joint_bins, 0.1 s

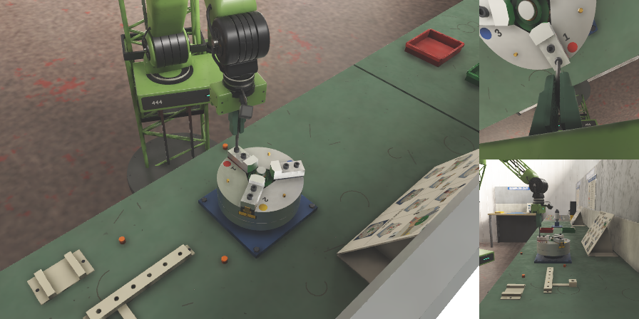R joints -8 19 111 -1 51 -3, 703 85 186, 0 -1 -100, 19 -98 1, 5. Torso joints 567. Base. Camera 1393 -103 838, -67 19 -72, 25 97 2

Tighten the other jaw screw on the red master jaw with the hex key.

128 128 128 128 127 159 0 128 128 128 128
